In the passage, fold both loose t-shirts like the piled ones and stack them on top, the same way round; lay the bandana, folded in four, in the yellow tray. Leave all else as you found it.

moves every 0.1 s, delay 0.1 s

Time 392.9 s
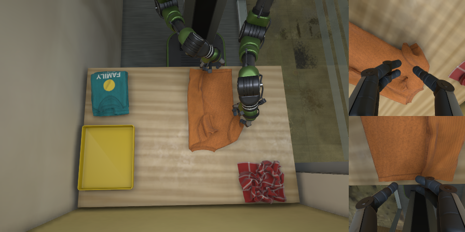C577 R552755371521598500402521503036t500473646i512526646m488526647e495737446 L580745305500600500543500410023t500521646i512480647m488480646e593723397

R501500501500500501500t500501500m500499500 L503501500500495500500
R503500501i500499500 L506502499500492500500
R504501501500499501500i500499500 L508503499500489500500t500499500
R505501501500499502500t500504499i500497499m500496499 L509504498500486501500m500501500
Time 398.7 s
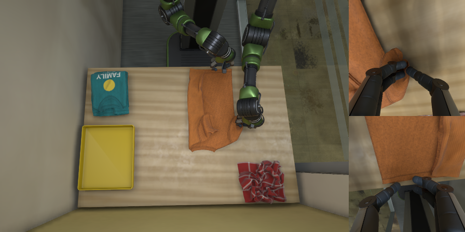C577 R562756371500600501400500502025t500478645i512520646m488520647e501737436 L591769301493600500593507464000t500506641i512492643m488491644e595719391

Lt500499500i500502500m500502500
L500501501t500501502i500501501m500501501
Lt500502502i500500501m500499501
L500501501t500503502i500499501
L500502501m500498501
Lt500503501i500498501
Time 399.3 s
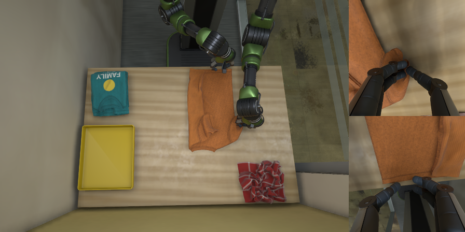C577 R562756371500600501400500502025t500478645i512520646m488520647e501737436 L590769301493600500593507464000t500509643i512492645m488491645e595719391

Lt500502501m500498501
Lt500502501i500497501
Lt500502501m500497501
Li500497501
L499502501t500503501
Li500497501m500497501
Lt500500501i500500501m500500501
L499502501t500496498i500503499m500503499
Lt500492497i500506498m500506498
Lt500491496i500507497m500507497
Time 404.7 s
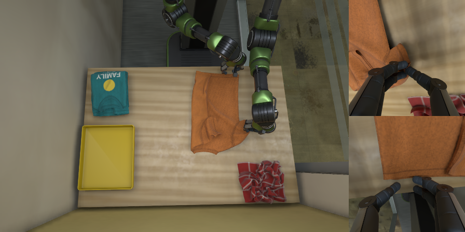C577 R577763369500600500400500502025t500478645i512520646m488520647e506736432 L595758293483598501592517464000t500505642i512493644m488493644e598714383

R513500488500503500500 L498498500500500505500
R513502488500503500500 L498498500500500504500
R511503490500503500500 L498498500500500503500
R508504493
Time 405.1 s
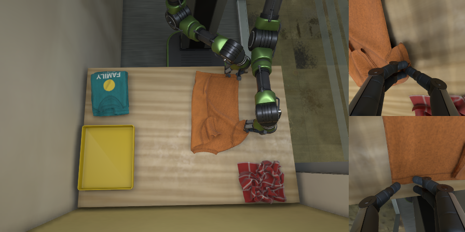C577 R582763364500600500400500506025t500478645i512520646m488520647e510735427 L594757292477597501591522464000t500505642i512493644m488493644e599713383

R505507496 L499499501500500501500
R502510498 L500499501
R501511499
R500510500
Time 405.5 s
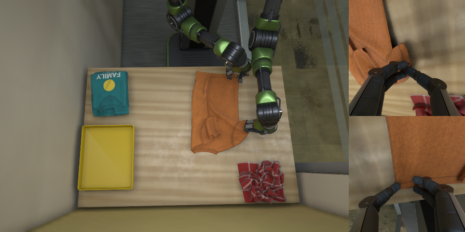C577 R583766363500600500400500507025t500478645i512520646m488520647e511734426 L594757292476597501591523464000t500505642i512493644m488493644e600713382

hold
hold
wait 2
R500501501
R500503501
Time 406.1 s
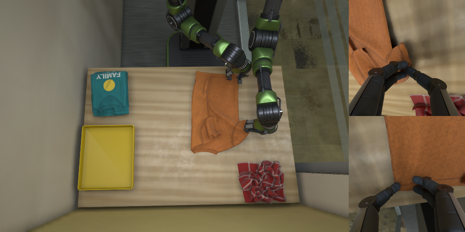C577 R583768363500600500400500507025t500478645i512520646m488520647e511735427 L594756292476597501591523464000t500505642i512493644m488493644e600713382

R500504501
R500504501
R500504500
R500505501
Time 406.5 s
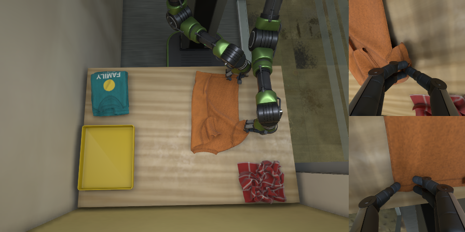C577 R583768363500600500400500507024t500478645i512520646m488520646e511735427 L594756292476597501591523464000t500505642i512493644m488493644e600713382

hold
R500504501i500500501m500501501
hold
R500503501t500500501i500501501
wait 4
R499504501t500503499i500498500m500498500
R498504501t500507498i500495499m500496499
R497503501t500511496i500492498m500492498
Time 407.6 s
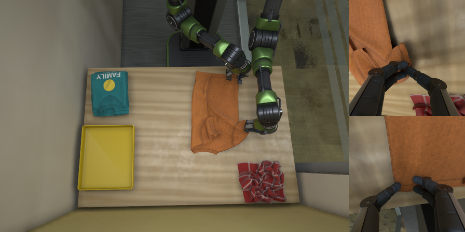C577 R583768363500600500400500507022t500480645i512520647m488520646e511735427 L594756292476597501591523464000t500505642i512493644m488493644e600713382

R496503501t500514494i500489496m500489496
R497503501t500515494i500488496m500488496
R497502501t500509496
R497502501t500507498i500493498m500493498
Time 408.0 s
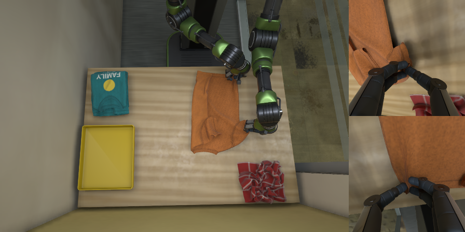C577 R582769363500600500400500507000t500493640i512510644m488510643e510735427 L594757292476597501591523464000t500505642i512493644m488493644e600713382

R496503501t500506498
R496503501t500510496i500491497m500491497
R496504501
R496504501t500512494i500490496m500489496
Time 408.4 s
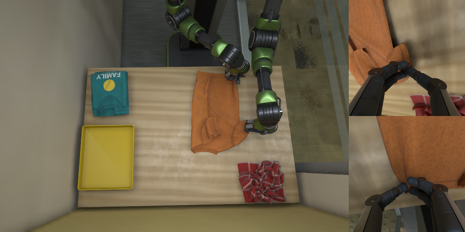C577 R581769363500600500400500507000t500493641i512509644m488509644e509735428 L594756292476597501591523464000t500505642i512493644m488493644e600713382

R496504501t500513494i500489496
R496504502m500489496
R496504502m500489496
R495504502t500514493i500489495
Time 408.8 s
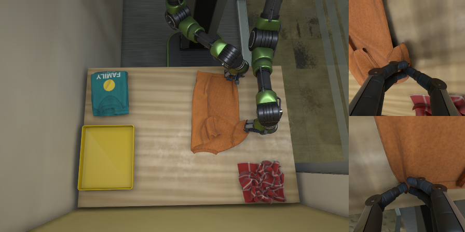C577 R581769363501600500400501507000t500493641i512508644m488509644e509735428 L594756292476597501591523464000t500505642i512493644m488493644e600713382

Rm500488495
R496505501
R497504501
hold
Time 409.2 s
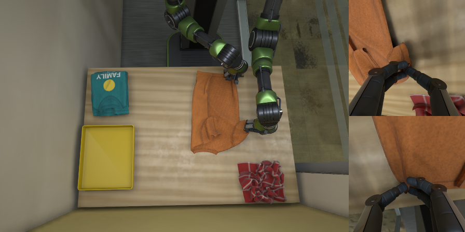C577 R580769363501600500400501507000t500493642i512508644m488508644e508735429 L594756292476597501591523464000t500505642i512493644m488493644e600713382

hold
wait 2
R499503501 L498498501
R498501501 L497496501501499501500
R497498502 L495493501
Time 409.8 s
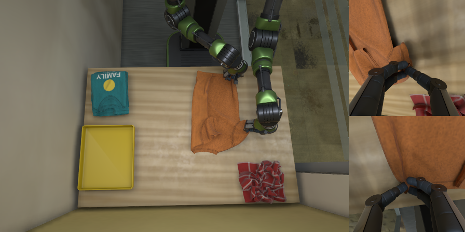C577 R579769363500600500400500507000t500493642i512508644m488508644e508735429 L594756292476597501591523464000t500505642i512493644m488493644e600713382

R496495502 L493490501501498502500
R496492502 L491488501501498502500
R496491502 L489487501501498503500
R496492501t500514493 L488487501501498502500
